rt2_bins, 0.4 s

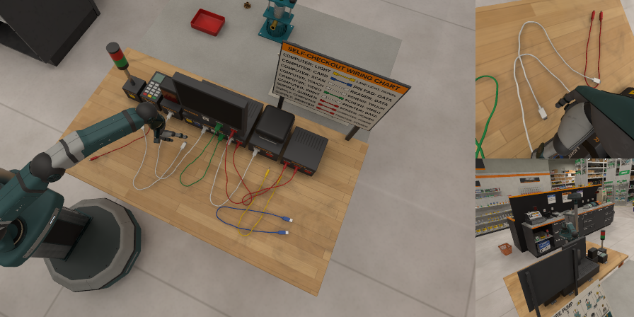R 451 613 941, 64 30 -71, -70 -15 -69, 61, tips 15 -4 124, 15 100 125, 6 43 74. Base. Camera 901 252 2088, -15 31 -94, 91 42 0

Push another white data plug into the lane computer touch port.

0 127 125 126 146 132 77 175 128 139 128 128 115 128 128 128 128 128 128 128
